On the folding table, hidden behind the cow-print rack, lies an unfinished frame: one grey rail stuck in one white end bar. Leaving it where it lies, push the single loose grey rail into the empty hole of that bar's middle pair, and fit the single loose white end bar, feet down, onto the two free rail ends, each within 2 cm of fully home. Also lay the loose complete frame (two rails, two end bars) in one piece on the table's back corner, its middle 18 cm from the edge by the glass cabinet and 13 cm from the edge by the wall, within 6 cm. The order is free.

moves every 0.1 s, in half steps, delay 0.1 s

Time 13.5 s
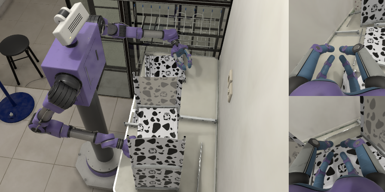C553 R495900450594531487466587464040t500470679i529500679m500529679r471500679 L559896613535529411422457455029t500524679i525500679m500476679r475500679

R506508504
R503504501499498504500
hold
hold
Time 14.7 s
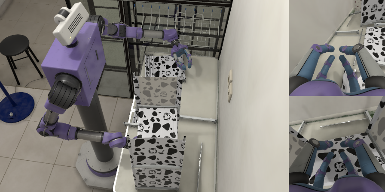C553 R501908452584554494452569446040t500470679i529500679m500529679r471500679 L559896613535529411422457455029t500524679i525500679m500476679r475500679

R509514495484484527500
R507510495487488524500
R502506495489492518500
R501502497
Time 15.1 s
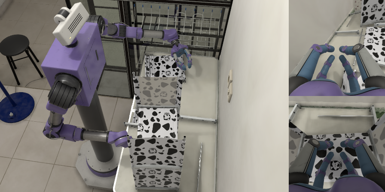C553 R502911451574567496447554434040t500470679i529500679m500529679r471500679 L559896613535529411422457455029t500524679i525500679m500476679r475500679

hold
hold
hold
R521500499
R544500498501498502500
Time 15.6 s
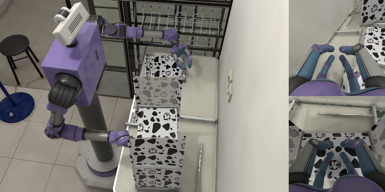C553 R503911451572569495447551433040t500470679i529500679m500529679r471500679 L559896613535529411422457455029t500524679i525500679m500476679r475500679

R573500496499498504500
R589502495
R600502495501500504500
R598502496501500504500
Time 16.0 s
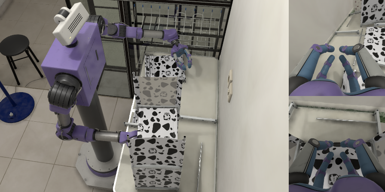C553 R519912450571571496446550432040t500470679i529500679m500529679r471500679 L559896613535529411422457455029t500524679i525500679m500476679r475500679

R594504495499498504500
R581512495500498506500
R554522496500500506500
R527530499499500504500
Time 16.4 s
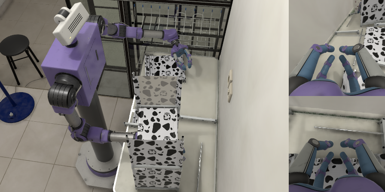C553 R537914449568574497445548432040t500470679i529500679m500529679r471500679 L559896613535529411422457455029t500524679i525500679m500476679r475500679

R511532501499500504500
R506530498499500504500
R502526499
R502518499501500502500
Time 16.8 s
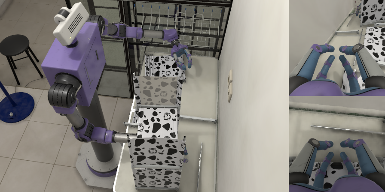C553 R540920449565576497443546432040t500470679i529500679m500529679r471500679 L559896613535529411422457455029t500524679i525500679m500476679r475500679

hold
R500504500
R498502501
hold
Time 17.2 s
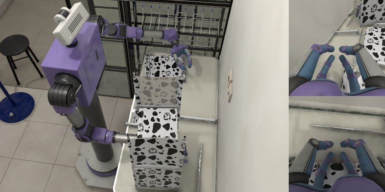C553 R540922449565576497443546432039t500470679i529500679m500529679r471500679 L559896613535529411422457455029t500524679i525500679m500476679r475500679

hold
R496502501
R492502501m499501501
R484502501r498501501
R479502501m498502501
